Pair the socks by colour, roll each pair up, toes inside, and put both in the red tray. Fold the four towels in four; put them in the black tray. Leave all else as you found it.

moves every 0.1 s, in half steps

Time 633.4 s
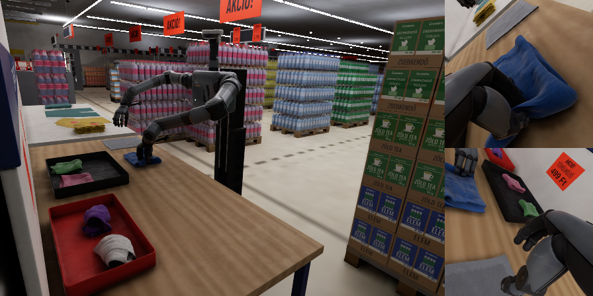C517 R334597680498598483488483402055t517511624i527582625m506582625r484583621e396520767 L396627595496600504566505425007t518463622i525440624m506439624r487443621e492547557

L500476502505500505500r500501500
L497472504507500506500
L495468505507500506500
L493466507507500506500
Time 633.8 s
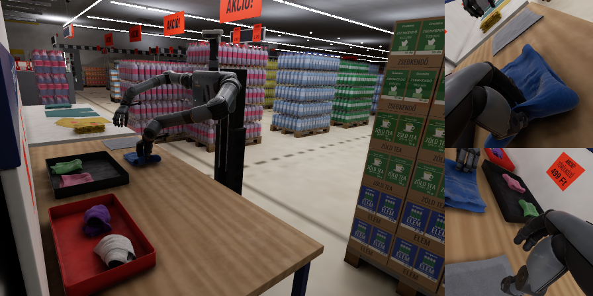C517 R334597680498598483488483402055t517511624i527582625m506582625r484583621e396520767 L395621596492599508565511425007t518463622i525440624m506439624r487443621e495546556

L493464507507500506500
L493464507507500506500
L492462509507500506500
L490458510507500506500e499486496
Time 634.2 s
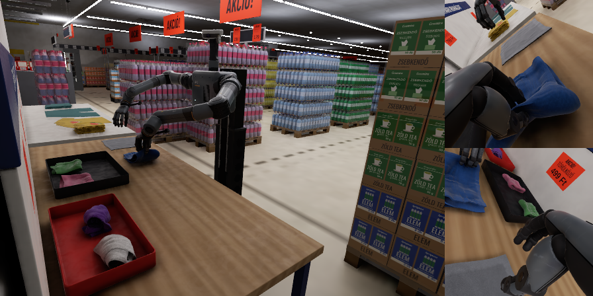C517 R334597680498598483488483402055t517511624i527582625m506582625r484583621e396520767 L393613597488598513565518426007t518463621i525440624m506439624r487443621e496544555

L487454514507500506500
L485450515507500506500
L484448517509502506500
L482446517509502508500
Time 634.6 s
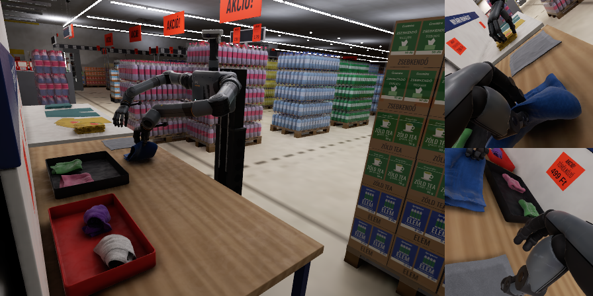C517 R334597680498598483488483402055t517511624i527582625m506582625r484583621e396520767 L390602601484597519563525427007t517462621i525440624m506439624r487443621e496542555

L480446518509502508500
L480444518507500506500
L478444518507500506500
L478446516505502505500e486484499
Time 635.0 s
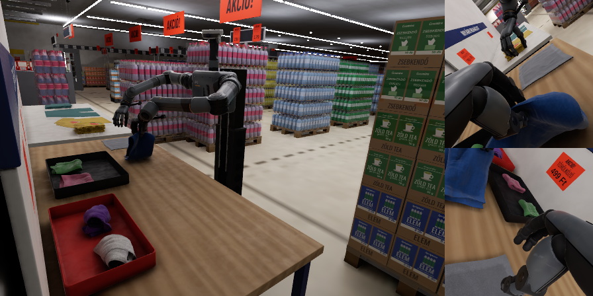C517 R334597680498598483488483402055t517511624i527582625m506582625r484583621e396520767 L386590605479595524562532428007t517462621i525440624m506439624r487443621e494540555

L479448514505502505500e484480499
L479448512505500503500e484486501
L477450512505500503500e483490503
L474448509
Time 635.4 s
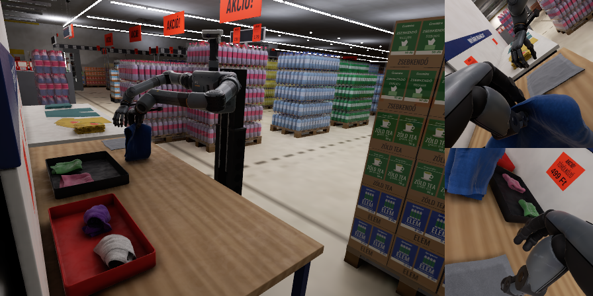C517 R334597680498598483488483402055t517511624i527582625m506582625r484583621e396520767 L381579608477593528560536429006t517462621i525440624m506439624r487444621e490537555

L472450506504502503500
L470450506503502505500
L469452504504500503500
L467450501504500503500
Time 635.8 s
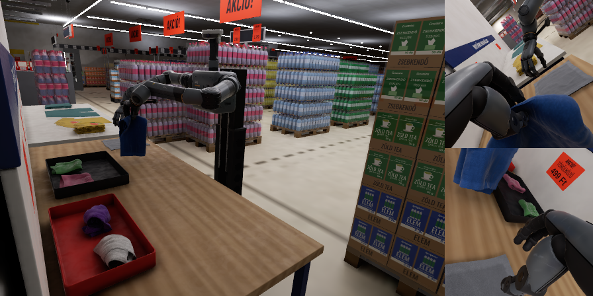C517 R334597680498598483488483402055t517511624i527582625m506582625r484583621e396520767 L374568609475592530559539429006t517462621i525440624m506439624r487444621e485534556

L467450501
L467450499502500502500
L473462501e478484508
L488482500e487486503
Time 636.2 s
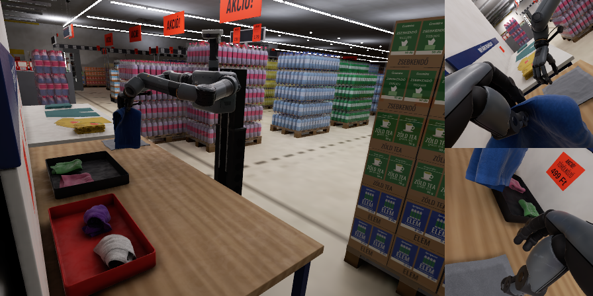C517 R334597680498598483488483402055t517511624i527582625m506582625r484583621e396520767 L367558610474591531558541429006t517462621i525440624m506439624r487444621e478531558

hold
L502500498
hold
hold
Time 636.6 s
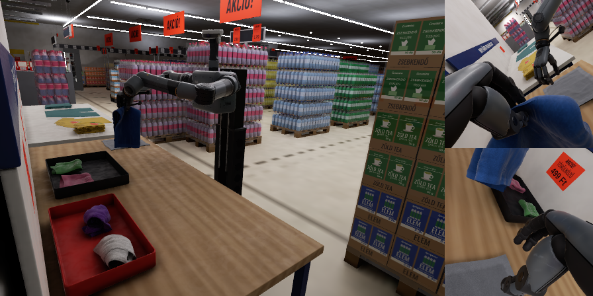C517 R334597680498598483488483402055t517511624i527582625m506582625r484583621e396520767 L367557610474591531558541429006t517462621i525440624m506439624r487444621e478530558

hold
hold
hold
hold
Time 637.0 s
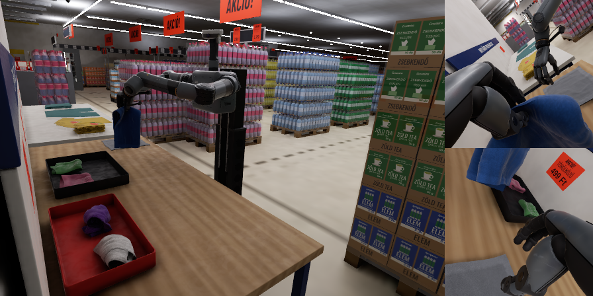C517 R334597680498598483488483402055t517511624i527582625m506582625r484583621e396520767 L367558610474591531558541429006t517462621i525440624m506439624r487444621e478530558

hold
hold
hold
hold
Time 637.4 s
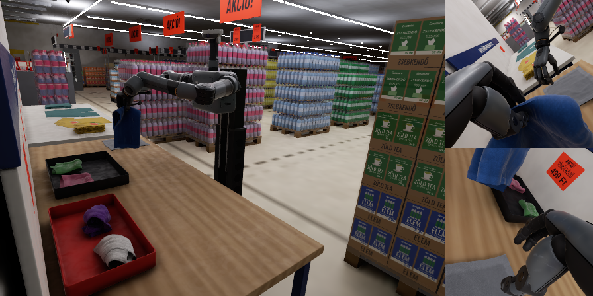C517 R334597680498598483488483402055t517511624i527582625m506582625r484583621e396520767 L367558610474591531558541429006t517462621i525440624m506439624r487444621e478530558

hold
hold
hold
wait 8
B501500500
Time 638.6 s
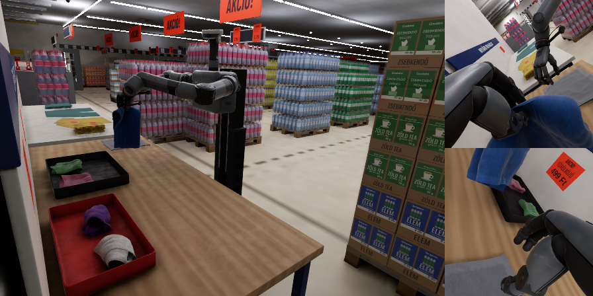C517 R334597680498598483488483402055t517511624i527582625m506582625r484583621e396520767 L367558610474591531558541429006t517462621i525440624m506439624r487444621e478530558

B510500500
B526500500
B540500498
B547500496
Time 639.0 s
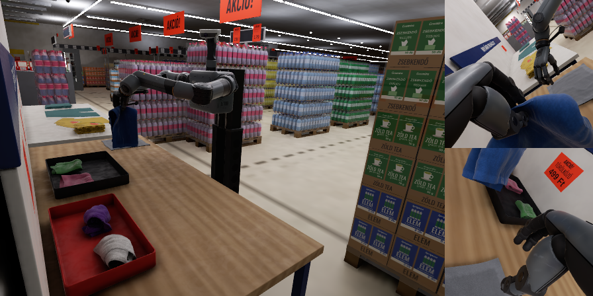C517 R327596673498598482489482402055t517511624i527582625m506582625r484583621e388520760 L361557603473591531558541430006t517462621i525440624m506439624r487444621e471530552

B547499496
B541499496
B527499497
hold
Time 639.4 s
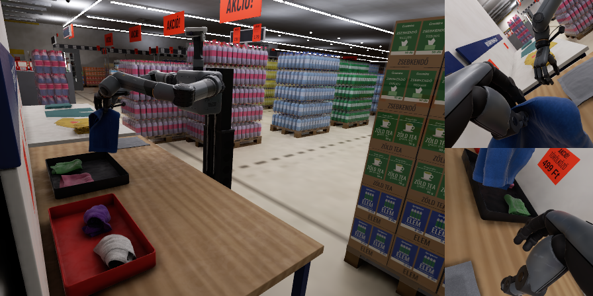C517 R311598662499599483488483402055t517511624i527582625m506582625r484583621e375520750 L344558592475591532558541430006t517462621i525440624m506439624r487444621e457530541

hold
hold
hold
hold
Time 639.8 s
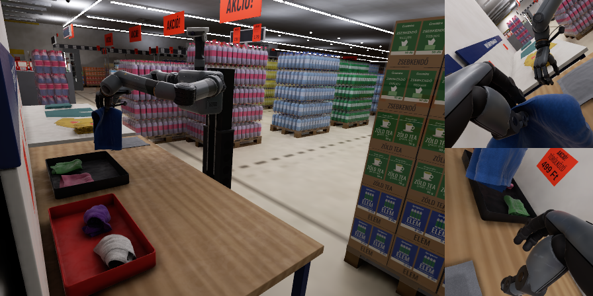C517 R313597664498598482487482402055t517511624i527582625m506582625r484583621e375520750 L346557594474591531558541429006t517462621i525440624m506439624r487444621e456530542

hold
hold
hold
hold
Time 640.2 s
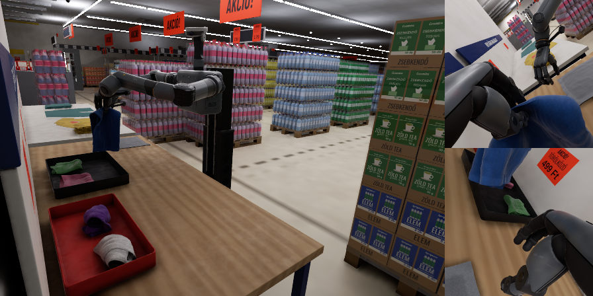C517 R312597663498598483488483402055t517511624i527582625m506582625r484583621e375520750 L345558593474591531558541429006t517462621i525440624m506439624r487444621e457530541

hold
B500500500
hold
hold
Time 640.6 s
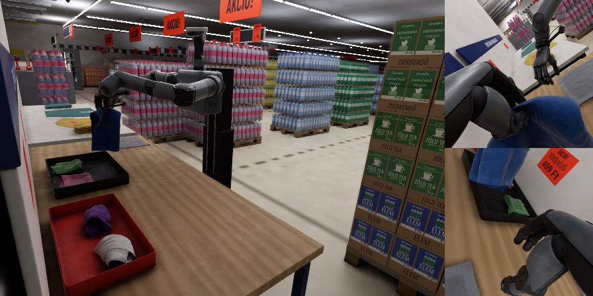C517 R312597663498598483488483402055t517511624i527582625m506582625r484583621e375520750 L345558593474591531558541429006t517462621i525440624m506439624r487444621e457530541

hold
hold
hold
hold
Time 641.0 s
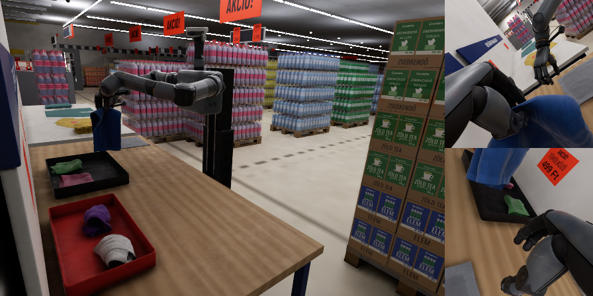C517 R313597663498598483488483402055t517511624i527582625m506582625r484583621e375520750 L346557593474591531558541429006t517462621i525440624m506439624r487444621e457530541

hold
hold
hold
hold
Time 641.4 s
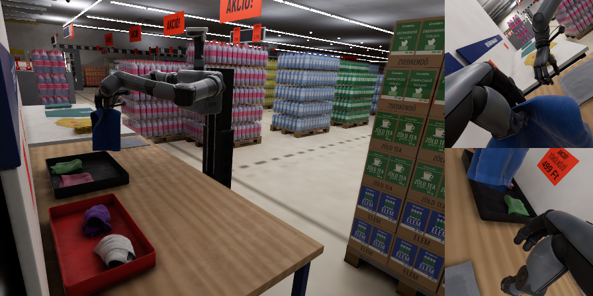C517 R313597663498598483488483402055t517511624i527582625m506582625r484583621e375520750 L346557593474591531558541429006t517462621i525440624m506439624r487444621e457530541

hold
hold
hold
hold
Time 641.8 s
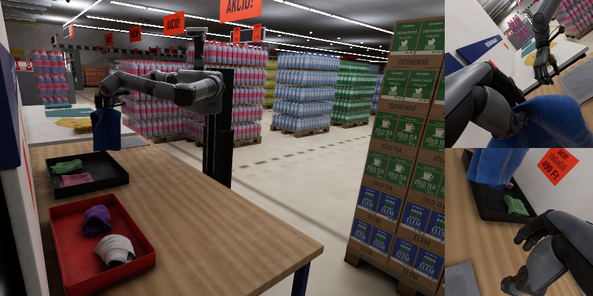C517 R313597663498598483488483402055t517511624i527582625m506582625r484583621e375520750 L346558593474591531558541429006t517462621i525440624m506439624r487444621e457530541

hold
hold
hold
hold
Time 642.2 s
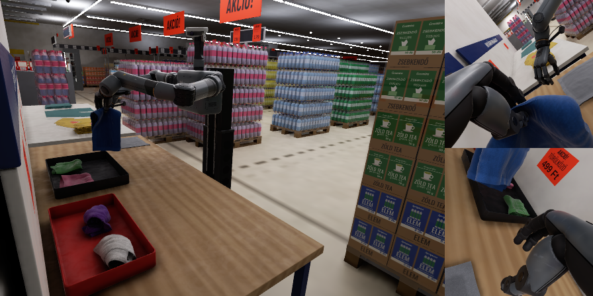C517 R313597663498598483488483402055t517511624i527582625m506582625r484583621e375520750 L346558593474591531558541429006t517462621i525440624m506439624r487444621e457530541

hold
hold
hold
hold
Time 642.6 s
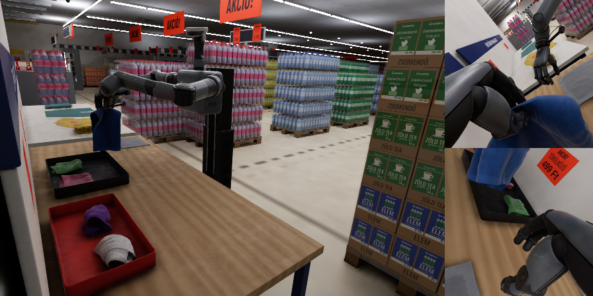C517 R313597663498598483488483402055t517511624i527582625m506582625r484583621e375520750 L346558593474591531558541429006t517462621i525440624m506439624r487444621e457530541

hold
L489502496
L475504491
L469506490502502500500
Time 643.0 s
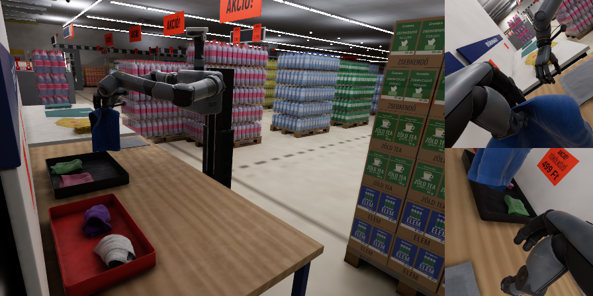C517 R313597663498598483488483402055t517511624i527582625m506582625r484583621e375520750 L343558592474591531558541429006t517462621i525440624m506439624r487444621e454531543

L467506491
L469506492502500502500
L471504490
L472504488
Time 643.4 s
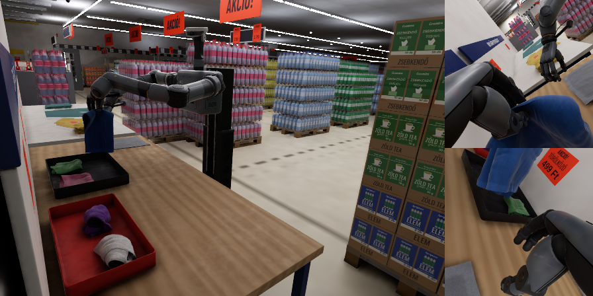C517 R312597663498598483488483402055t517511624i527582625m506582625r484583621e375520750 L336559590474591533557542430006t517462621i525440624m506439624r487444621e448533547

L469504490500502502500
L469506492502502502500
L469506492
L469504490
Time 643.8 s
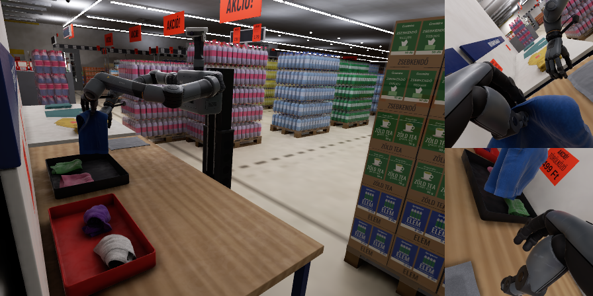C517 R312597663498598483488483402055t517511624i527582625m506582625r484583621e375520750 L329561588473590534556543429006t517462621i525440624m506439624r487444621e442533552

L473504490
L485502495
hold
L500498498
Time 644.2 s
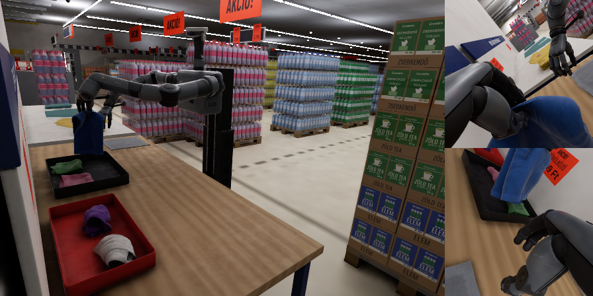C517 R312597663498598483488483402055t517511624i527582625m506582625r484583621e375520750 L325561586473590534556543429006t517462621i525440624m506439624r487444621e438533555

hold
L500498500502502500500
hold
hold
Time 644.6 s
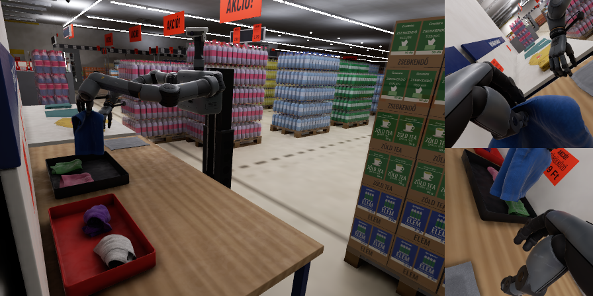C517 R313597663498598483488483402055t517511624i527582625m506582625r484583621e375520750 L325561586473590535556544429006t517462621i525440624m506439624r487444621e437533556

hold
hold
hold
hold
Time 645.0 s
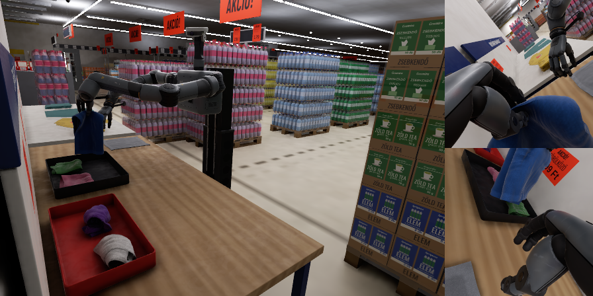C517 R313597663498598483488483402055t517511624i527582625m506582625r484583621e375520750 L325561586473590535555544429006t517462621i525440624m506439624r487444621e437533556

hold
hold
hold
hold
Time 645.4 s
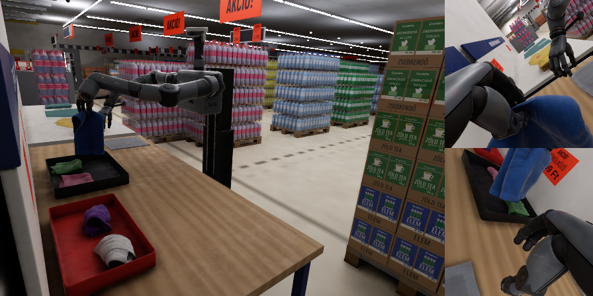C517 R313597663498598483488483402055t517511624i527582625m506582625r484583621e375520750 L325561586473590535556544429006t517462621i525440624m506439624r487444621e437533556

hold
hold
hold
hold
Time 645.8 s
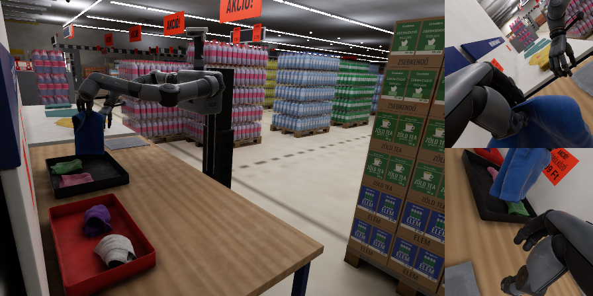C517 R313597663498598483488483402055t517511624i527582625m506582625r484583621e375520750 L325561586473590535556544429006t517462621i525440624m506439624r487444621e437533556

hold
hold
hold
hold
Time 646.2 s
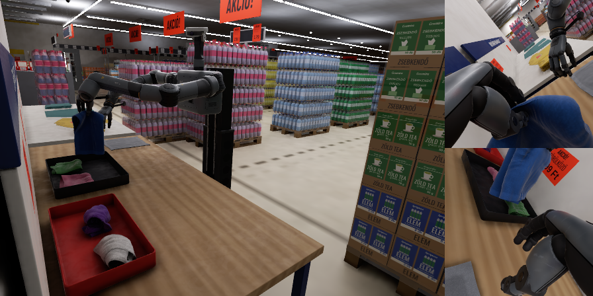C517 R313597663498598483488483402055t517511624i527582625m506582625r484583621e375520750 L325561586473590535556544429006t517462621i525440624m506439624r487444621e437533556

hold
hold
hold
hold
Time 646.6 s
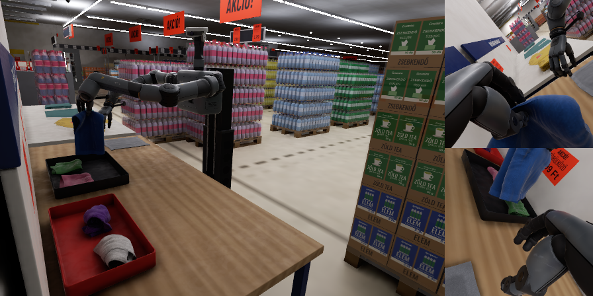C517 R313597663498598483488483402055t517511624i527582625m506582625r484583621e375520750 L325561586473590535556544429006t517462621i525440624m506439624r487444621e437533556

hold
hold
hold
hold
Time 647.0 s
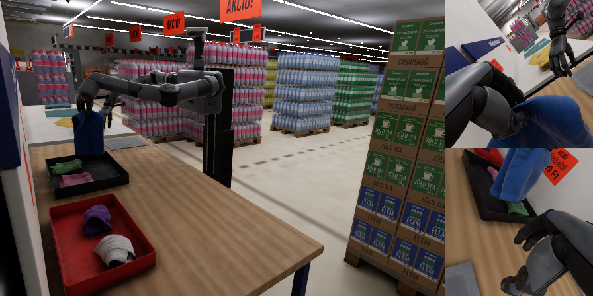C517 R313597663498598483488483402055t517511624i527582625m506582625r484583621e375520750 L325561586473590535556544429006t517462621i525440624m506439624r487444621e437533556

hold
hold
hold
hold
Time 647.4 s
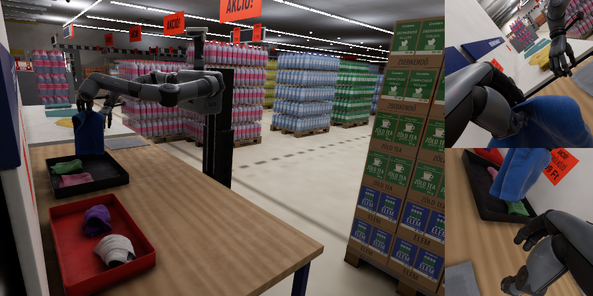C517 R313597663498598483488483402055t517511624i527582625m506582625r484583621e375520750 L325561586473590535556544429006t517462621i525440624m506439624r487444621e437533556

hold
L496512507502500502500
L493524513
L491528514504500503500e494510509
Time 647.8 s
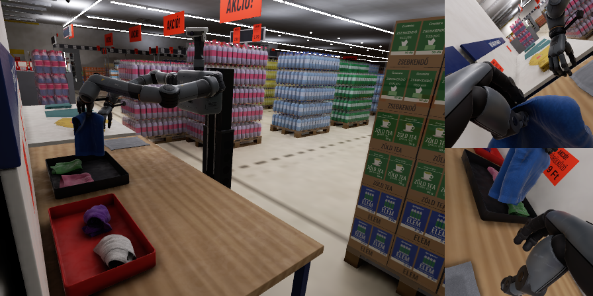C517 R313597663498598483488483402055t517511624i527582625m506582625r484583621e375520750 L324564588472589535555545430006t517462621i525440624m506439624r487444621e437535557

L494526511504500503500
L496526507504500503500
L499526506
L499524504502500502500
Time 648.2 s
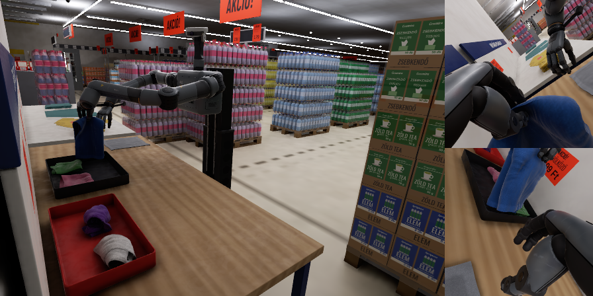C517 R313597663498598483488483402055t517511624i527582625m506582625r484583621e375520750 L323570590471588537554547431006t517462621i525440624m506439624r487444621e436537559

L500524502502500502500
L502524498
L506524493502500502500
L511524488
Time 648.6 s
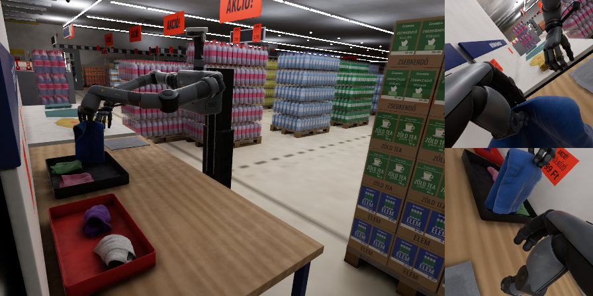C517 R312597663498598483488483402055t517511624i527582625m506582625r484583621e375520750 L323575589470587538554549431006t517462621i525440624m506439624r487444621e436541559

L513524484502500500500
L514522482502500500500
L514522482
L516522483
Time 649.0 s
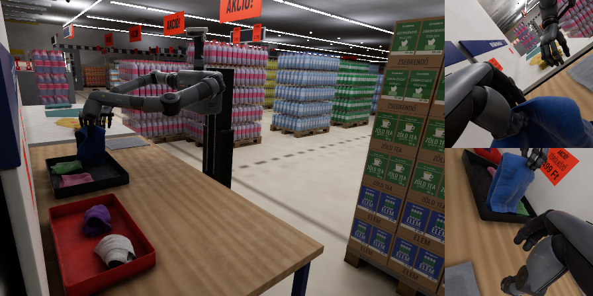C517 R313597663498598483488483402055t517511624i527582625m506582625r484583621e375520750 L326580586469587539554550432006t517462621i525440624m506439624r487444621e439544558

L516524483
L517526479
L517526479
L519526477498500498500e510502492
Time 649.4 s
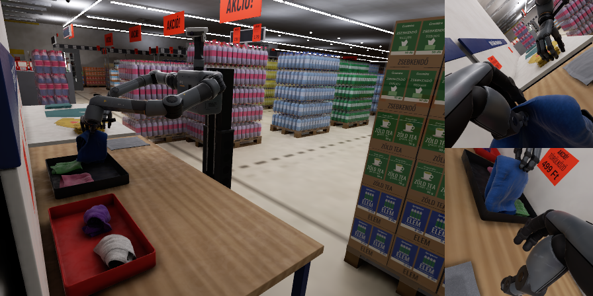C517 R313597663498598483488483402055t517511624i527582625m506582625r484583621e375520750 L329586581469587539554550432006t517462621i525440624m506439624r487444621e441547557

L519526477496500497500
L519526475
L519526477498500498500
L513516486498500498500
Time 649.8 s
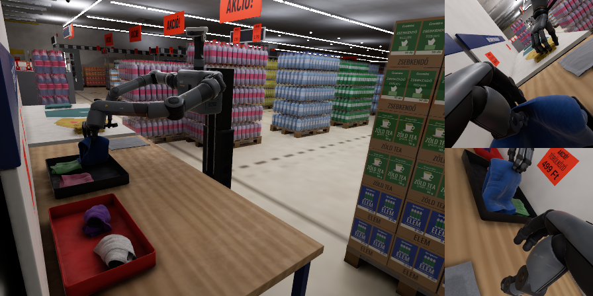C517 R313597663498598483488483402055t517511624i527582625m506582625r484583621e375520750 L334592576471588537555547431006t517462621i525440624m506439624r487444621e444548555

L505504495
hold
hold
hold
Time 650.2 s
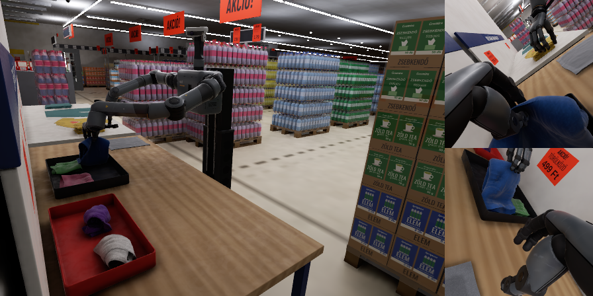C517 R313597663498598483488483402055t517511624i527582625m506582625r484583621e375520750 L334593576471588537555547431006t517462621i525440624m506439624r487444621e444548555

hold
hold
L509514488498500500500
L519528475496500497500
L523534470495500497500
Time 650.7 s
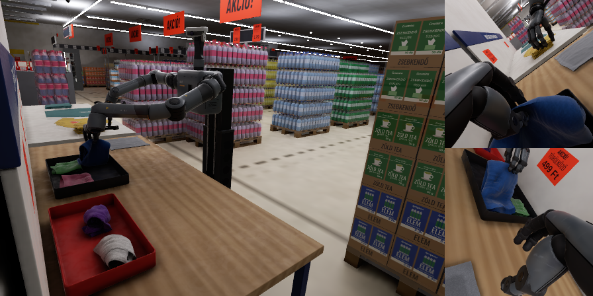C517 R312597663498598483488483402055t517511624i527582625m506582625r484583621e375520750 L336596573472589536555545430006t517462621i525440624m506439624r487444621e445549555

L521534470495500497500
L520534471495500495500
L520532473495500495500
L519532475493502494500
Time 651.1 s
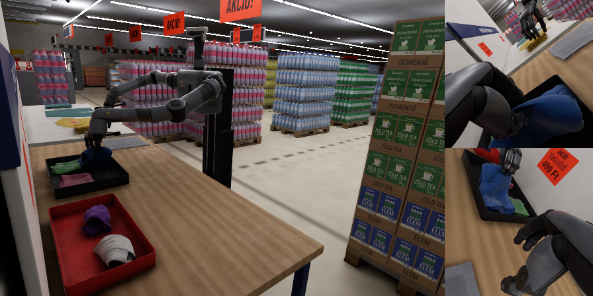C517 R313597663498598483488483402055t517511624i527582625m506582625r484583621e375520750 L340603567475591532557541428007t517462621i525440624m506439624r487444621e447550554

L517532477493500494500
L517532479493500494500
L517532479493500494500
L514532480493500494500e496496501
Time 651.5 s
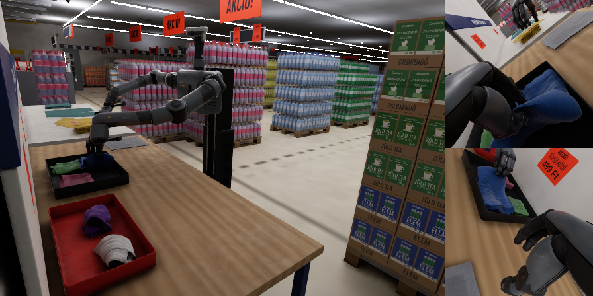C517 R313597663498598483488483402055t517511624i527582625m506582625r484583621e375520750 L344610561479594527558535426007t517463622i525440624m506439624r487444621e447551555

L514532480493500494500
L514530480493500494500t501491497m500503499
L514530482491500494500
L511530484491500494500
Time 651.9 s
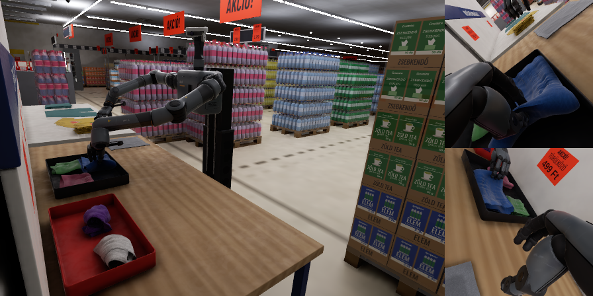C517 R313597663498598483488483402055t517511624i527582625m506582625r484583621e375520750 L347618557483596522559528425007t517463622i525440624m506439624r487444621e446551556

L511530484491500492500
L511528486491500492500
L509526488491500494500t501490497i499508498
L506516493495502497500
